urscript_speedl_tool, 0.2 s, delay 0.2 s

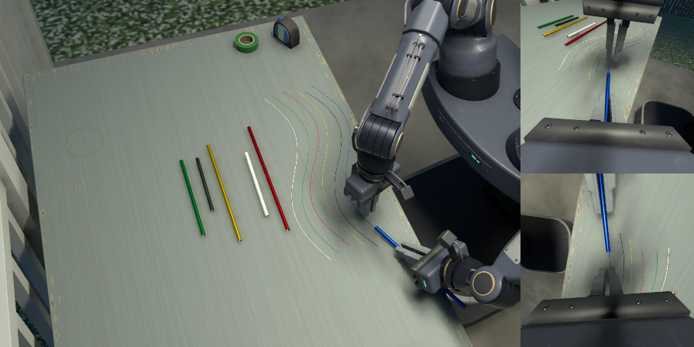R 208 1158 769, 1 100 -4, -78 -1 -63, 7. L 277 1177 678, -55 53 65, 76 0 65, 8. Camera 1196, -1 80 60, 100 2 0

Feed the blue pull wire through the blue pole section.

speedl(in_tool([-0.146, -0.090, -0.022, -0.17, 0.61, 0.32]), a=5) # right
rq_move(246) # right
speedl(in_tool([0.019, 0.012, 0.030, 0.07, 0.01, -0.05]), a=5) # left
rq_move(243) # left
